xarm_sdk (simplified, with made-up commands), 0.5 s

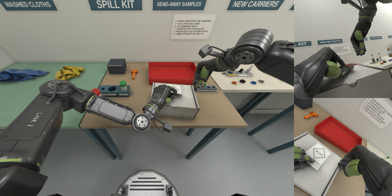R 479 -232 968, 0 11 -99, 100 1 0, 0, tips 14 40 124, 22 49 125, 4 50 125, -12 51 122, -27 53 109. L 452 -134 930, 55 -71 -43, -56 7 -83, 0, tips 17 -41 124, 17 -52 125, 6 -45 62, -10 -43 56, -22 -42 50. Base. Head 0 46. Camera 102 -2 1259, 69 0 -72, 0 -100 0
right.set_servo_cartesian([479.4, -231.9, 968.3, -179.8, -6.0, 90.4])
right.set_gripper_position(0)
right.move_thumb(14.0, 39.5, 124.4)
right.move_index(21.8, 48.6, 125.0)
right.move_middle(3.8, 49.5, 125.1)
right.move_ring(-12.2, 50.6, 121.8)
right.move_little(-27.1, 53.3, 109.5)
left.set_servo_cartesian([452.3, -133.9, 929.5, -117.4, -21.2, -131.6])
left.set_gripper_position(0)
left.move_thumb(16.6, -40.6, 123.8)
left.move_index(16.6, -51.7, 124.9)
left.move_middle(6.5, -45.5, 62.5)
left.move_ring(-10.1, -43.4, 55.5)
left.move_little(-21.7, -41.8, 50.2)
base.move(0.0, 0.0, 0.0)
head.move(-0.1, 46.0)

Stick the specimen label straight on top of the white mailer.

right.set_servo_cartesian([479.4, -232.0, 968.1, -179.7, -6.0, 90.4])
right.move_thumb(14.7, 42.6, 123.5)
right.move_index(21.3, 49.8, 125.1)
right.move_middle(3.9, 49.3, 125.0)
right.move_ring(-12.2, 50.5, 121.8)
right.move_little(-27.0, 53.3, 109.5)
left.set_servo_cartesian([452.4, -132.9, 929.3, -117.5, -21.2, -131.6])
left.move_thumb(15.6, -45.6, 121.8)
left.move_index(17.7, -44.5, 121.9)
left.move_middle(6.5, -45.5, 62.4)
left.move_ring(-10.2, -43.5, 55.4)
left.move_little(-21.9, -41.8, 50.0)
head.move(-0.2, 46.0)
